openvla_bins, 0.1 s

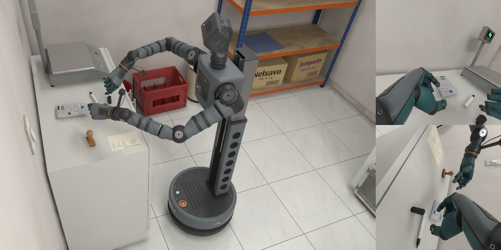R -425 -188 1816, -73 45 51, -5 71 -71, 22, tips 15 21 124, 15 73 125, 6 44 74, -10 40 67, -21 39 60. L -442 -90 1662, -35 -12 93, 93 7 36, 22, tips 15 -21 124, 15 -72 125, 6 -43 75, -10 -40 67, -21 -39 60. Camera 2011, 9 -74 -66

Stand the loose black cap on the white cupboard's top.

129 130 129 125 126 120 59 128 128 128 128 128 128 128 128 128 128 128 128 128 128 128 128 128 128 128 128 128 58 128 128 128 128 128 128 128 128 128 128 128 128 128 128 128
